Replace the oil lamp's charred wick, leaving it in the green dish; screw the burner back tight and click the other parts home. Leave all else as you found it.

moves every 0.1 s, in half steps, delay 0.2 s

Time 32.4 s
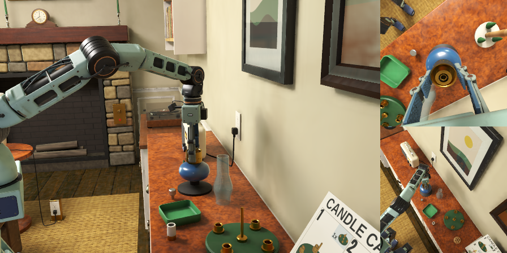C513 R499598558499600500499500600058e438509498

R498504499498392504500
R498504499499390502500e513518486
R498504499501390503500
R498504499501392503500
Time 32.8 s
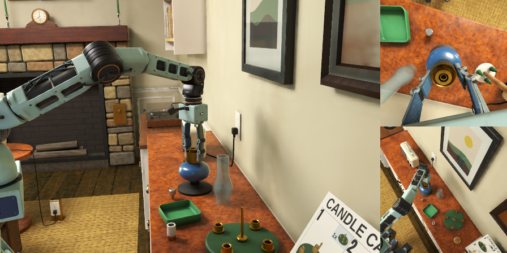C513 R499598558498600500425499566058e440512496

R498504499501392503500
R498504499501390503500e512522488
R498504499501390503500
R498504499500392504500
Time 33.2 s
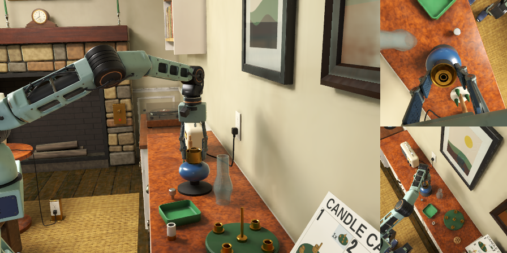C513 R499598559499600500401499488058e442515493

R498506499498392504500
R498506499498390504500e510524493
R498506499498390504500
R498506499500390504500
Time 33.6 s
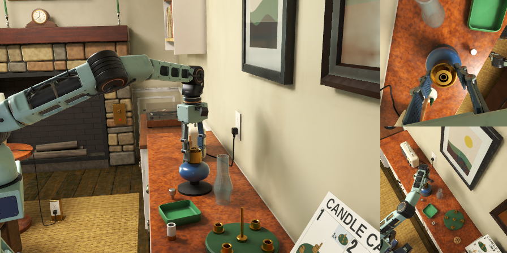C513 R499598558499600500451499413058e444519491

R498506499499390502500
R498506499499392502500e507520494
R498506499499390502500
R498506499499396502511
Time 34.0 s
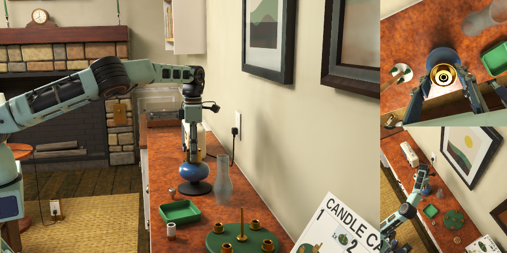C513 R499598558499600500522500402058e445522489

R498506499499438502500
R499504502499480502500
hold
R500500500500506500500
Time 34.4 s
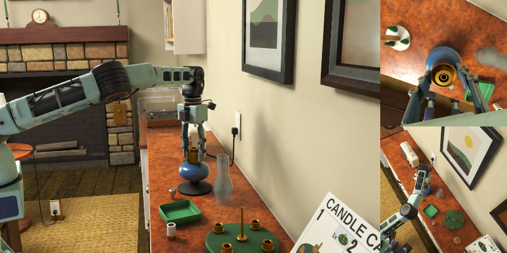C513 R499598558498600499573501431069e446524489

R500500500500532500500
R500500500500562500500e498496499
R500500500501574498500
R500500500498572499477
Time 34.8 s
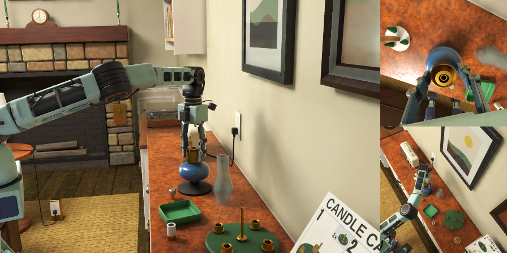C513 R499598558498600499560501420069e446523490

R500498500498544499500
R499500502500514500500
hold
hold
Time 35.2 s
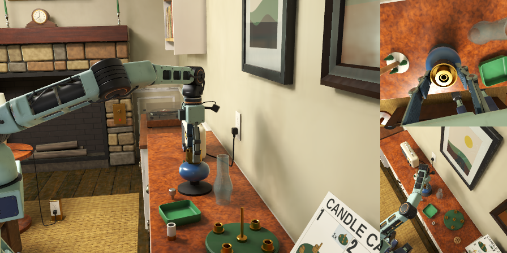C513 R499598558498600499523500403059e445522490

hold
R500500500500496500500
R500500500502476501500
R500500500502452501500e505512494
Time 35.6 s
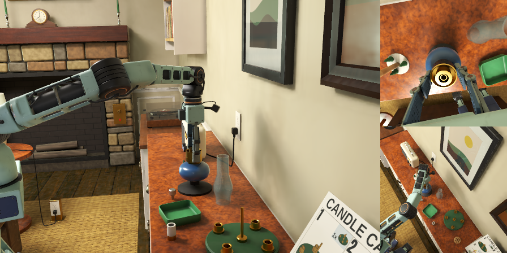C513 R499598558498600499523500403058e445522490

R500500500502442501500
R500498500502446501500
R500488500502468501500
R500474500500490500500
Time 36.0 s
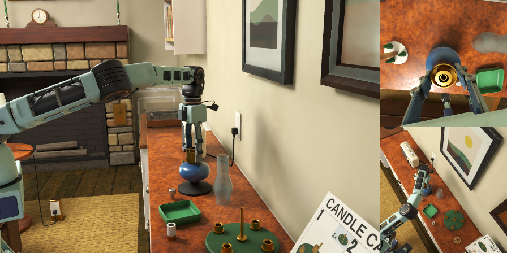C513 R499598558498600499555501416058e446523489

R500452500
R497438501
R499446502
R500466500
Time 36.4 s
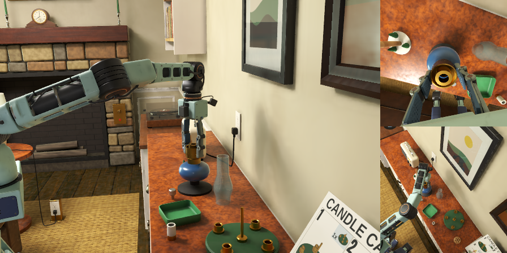C513 R499591558498600500562501422058e444519490

R500484500
hold
hold
hold
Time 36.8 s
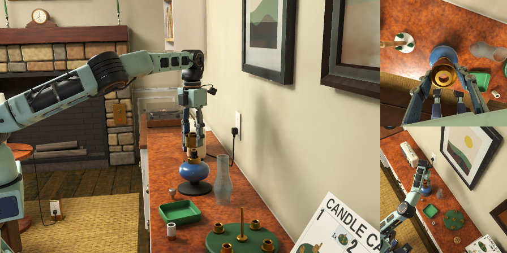C513 R498584558498600500562501422058e443517491

R498488504500514500500e501502503
R494478508500532500500
R482486520500554500500
R471504531498572499500
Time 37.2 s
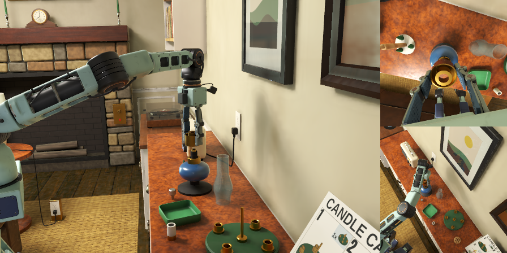C513 R498582559498600500553501415058e443517492

R467520535498588499500
R469528534500600500500e495494511
R472532529500604500500e496496509
R473534525500608500500e494492513
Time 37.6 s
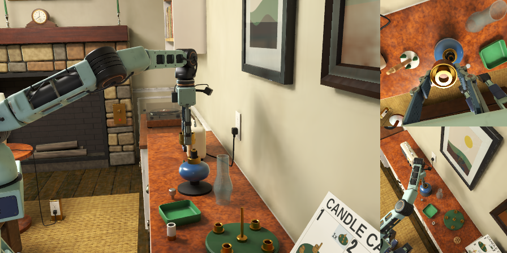C513 R491585566498600499490499400058e442514495

R474534523499610497500e492490514
R477534522499610497500e492492514
R477534522500612500500
R478536521500612500500
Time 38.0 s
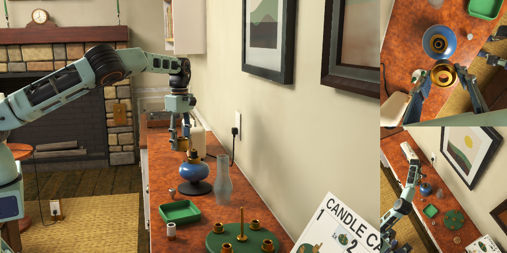C513 R486593572498600499421498439058e440513498

R478536519500610500500
R478538519500614500500e491494520
R478540519498616499500e490496522
R478544519499614497500e490496526
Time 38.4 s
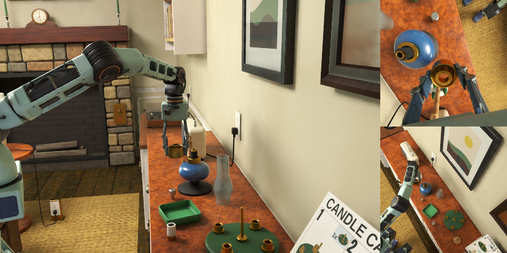C513 R480603576497600499405498532058e438511503

R477548518499614497500e488496527
R477552516500614500500e489500530
R483558514500606500500e493508530
R486562511501590498500
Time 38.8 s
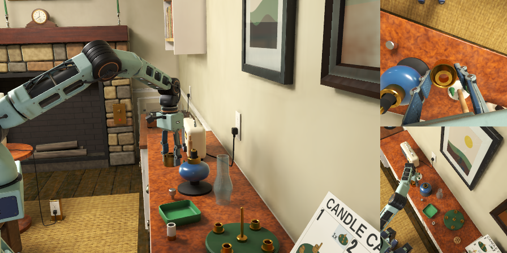C513 R475613580498600499453500588058e435511510

R493552506501556498500
R499534502500522500500
R503516499500506500500
R500504500
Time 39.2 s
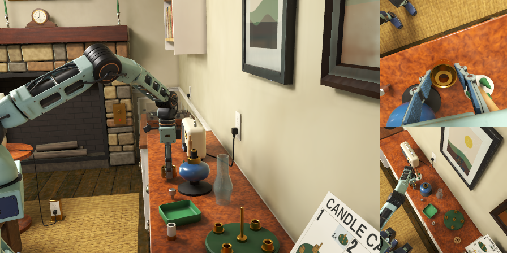C513 R474625581497600499497501600058e435514514

hold
hold
R500500500
R500504500
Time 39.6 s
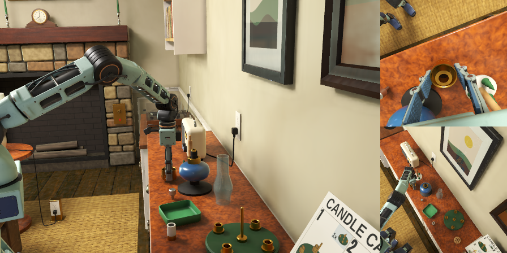C513 R474625581498600499497500600058e435514514

R500508500
R500512500
R500510500
R500510500
R500500500
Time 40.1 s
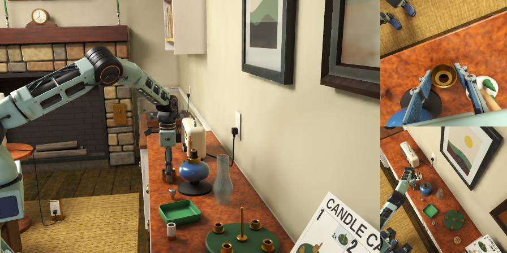C513 R474627581498600499497501600058e435515515

hold
hold
hold
hold
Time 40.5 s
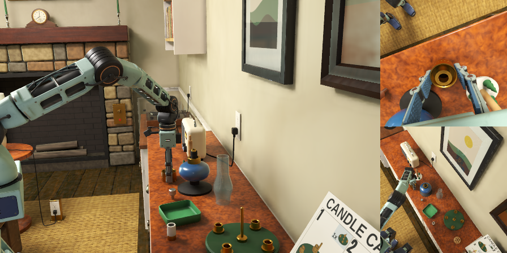C513 R474627581498600499497500600058e435515515

hold
R500500500500500500511
hold
hold
hold
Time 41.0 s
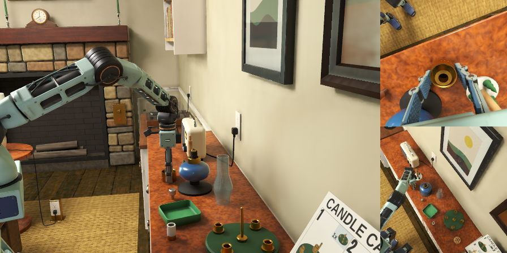C513 R474627581498600499497500600069e435515515

R501494498
R502482501
R502466501502504501500
R501450498504510500500
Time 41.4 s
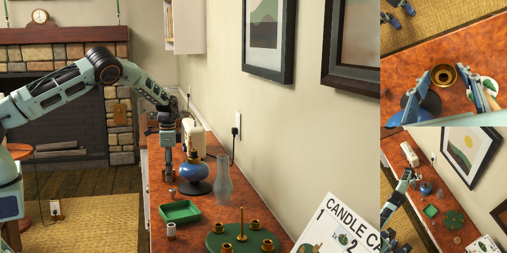C513 R474624582498600500497500600069e435514514

R502438490512524499482
R507428479528552497500
R511424466542578499500
R511436457549594504500e458414398
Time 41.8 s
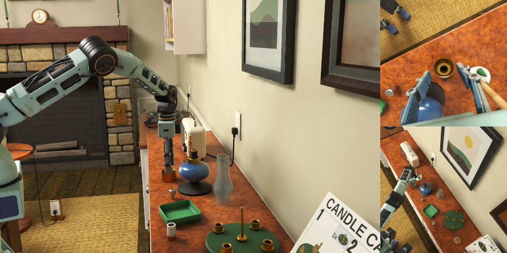C513 R475612580501599510518490598063e431502506

R510450458551600510500e455430410
R513462462551600514500e456444428
R516464464550598516500e456452443
R515460463552598517500
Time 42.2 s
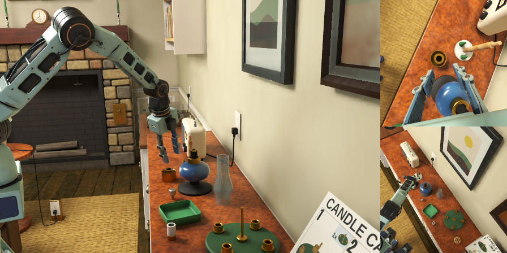C513 R477600571515590541579464550051e421486487

R512458459553598515500
R514460454552598510500
R522466451552596510500
R533476456553592509500e486492496
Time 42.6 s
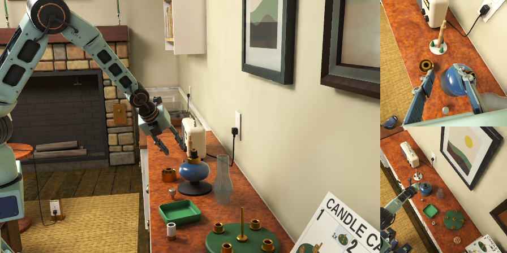C513 R480591562543574552590471468051e410477478

R541484463548580506500e503502508
R530494476533556504500e512508508
R520498485520534505500e513508506
R510498493510516502500
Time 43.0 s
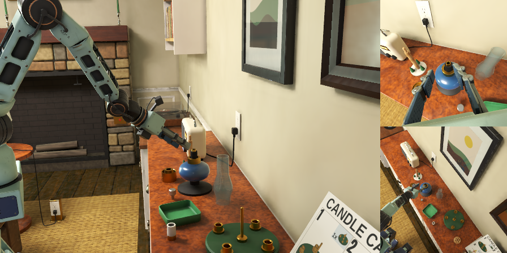C513 R488588554567561542556496417051e410476478

hold
hold
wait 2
R508510506
R517520510
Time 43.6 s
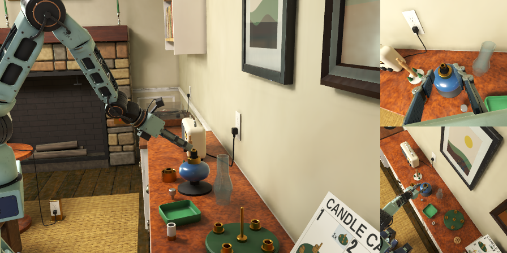C513 R489588553569560540550500413051e411477478

R527528514
R529530518
R526524516
R517516510
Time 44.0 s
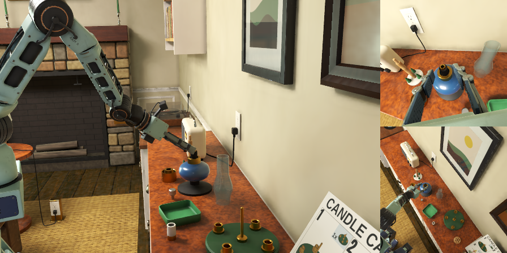C513 R493592555569560540550500413051e418482479

R507506503
hold
hold
R500500500500500500461
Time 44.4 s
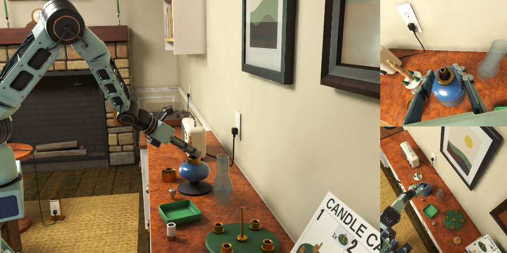C513 R496595557569560540550500413051e421485480

hold
hold
hold
hold
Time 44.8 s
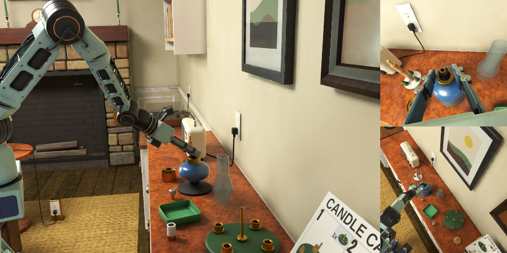C513 R496595557569560540550500413033e421485480

hold
R500496500
R500486500
R500470500
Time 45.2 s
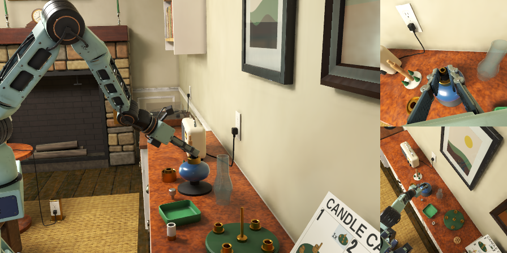C513 R496595557569560540550500413023e421485480

R498448499
R500432500
R500442500
R500462500
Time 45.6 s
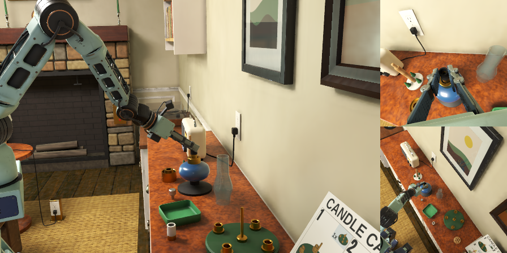C513 R496587557569560540550500413023e412478481

R502482501
R500494500
hold
R500500500
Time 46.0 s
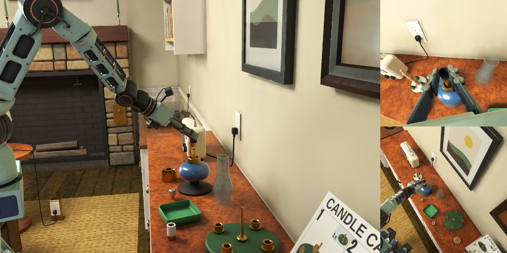C513 R496579557569560540550500413023e408475481

R501498498500502500500
R500492491
R498488479500504500500
R495494452500512500500
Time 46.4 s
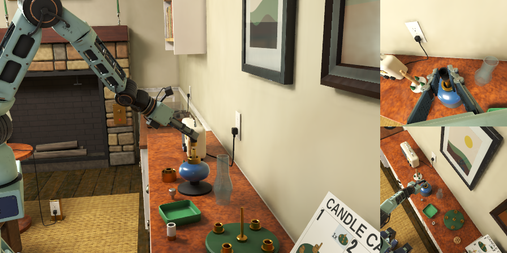C513 R496579556570560539549500413023e407474481

R492506426500520500500
R487520413500524500500
R483532407500530500500
R478538407500534500500
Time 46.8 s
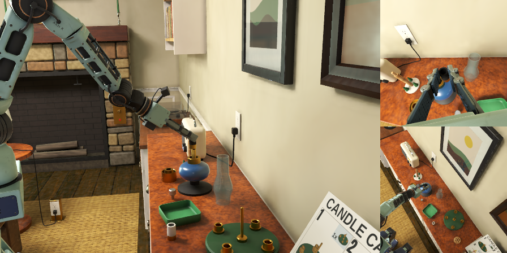C513 R494580542574560530538500407023e402472478

R477544411499536502500
R475552414499538502500
R473558418497536501500
R470566425497534501500
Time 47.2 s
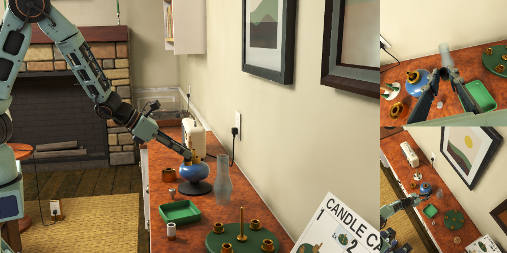C513 R490589522579560510512501401023e404473478

R472572435499530502500
R479574453499524502500
R485570469500518500500
R493554486498510499500
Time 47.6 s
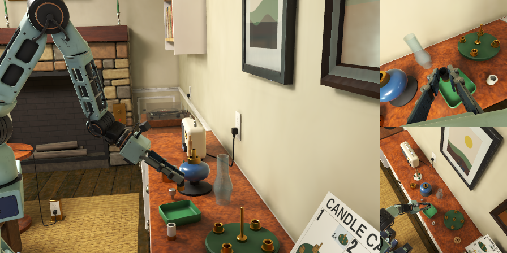C513 R484604508579561492490500400023e417481478

R499534497
R500516500
hold
hold
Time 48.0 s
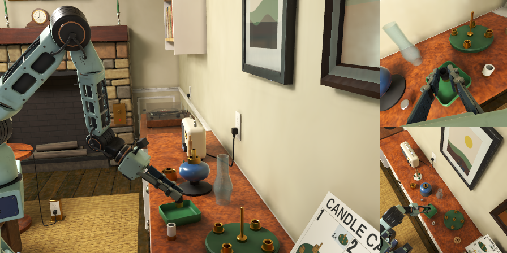C513 R483613506579561488486499401023e426489480

hold
R500502500
R500508500
R500510500
R500510500
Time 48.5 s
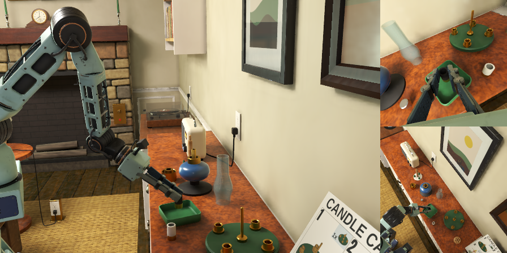C513 R483613506579561488486499401023e426490480

R500512500
R500512500
R500510500
R500510500
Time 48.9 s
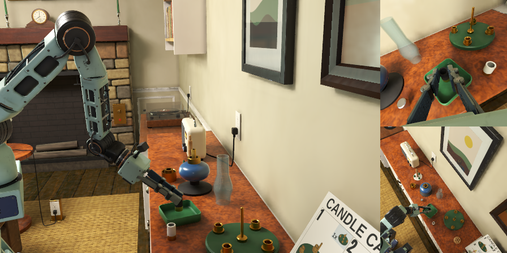C513 R483616506579561488486499401023e428492480

R500512500
R500510500
R500510500
R500512500
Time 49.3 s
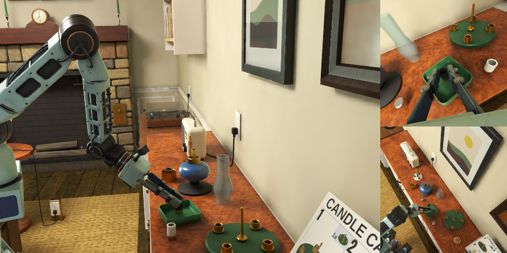C513 R483618506579561488486499401023e430494480

R500512500
R500510500
R500510500
R500500500
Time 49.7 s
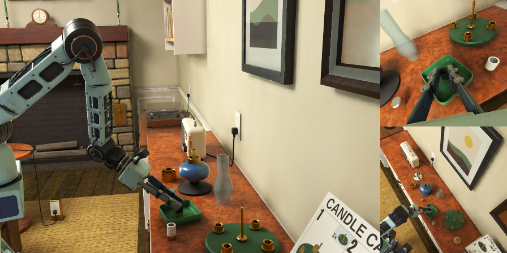C513 R483621506579561488486499401023e432497480

hold
hold
hold
hold
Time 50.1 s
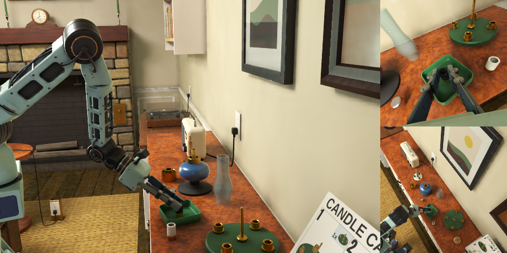C513 R483620506579561488486499401023e432497480

hold
R500500500500500500517
hold
hold
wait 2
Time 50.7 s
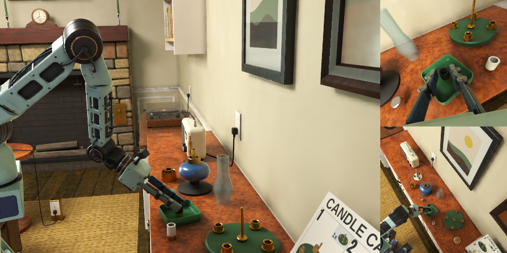C513 R483621506579561488486499401041e432497480

R496492500
R488480501
R479468493500506500500
R472460479500512500511
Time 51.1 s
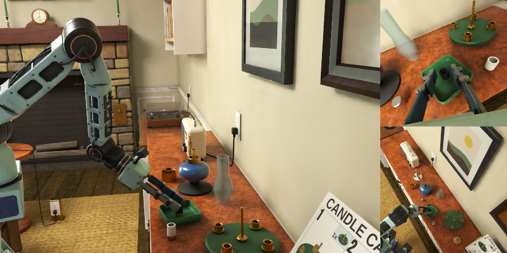C513 R481618506579561488485499401041e431495480

R466466454500524500500
R458478427501538498500
R462494413501544498500
R469510412501542498500
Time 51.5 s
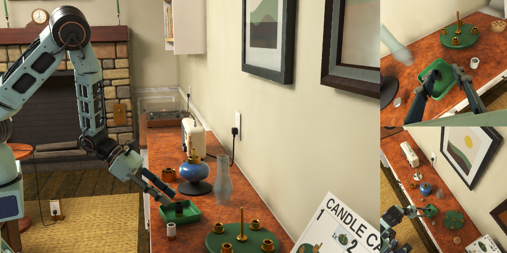C513 R475611497576561475469500405052e424488480

R487518431498530499500
R502518457498518499500
R505512480500510500500
R501504492
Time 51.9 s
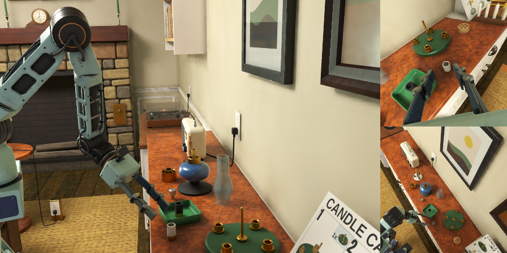C513 R471614482568560458448500415052e427490479

R501500498
hold
hold
R506506496
R515512491
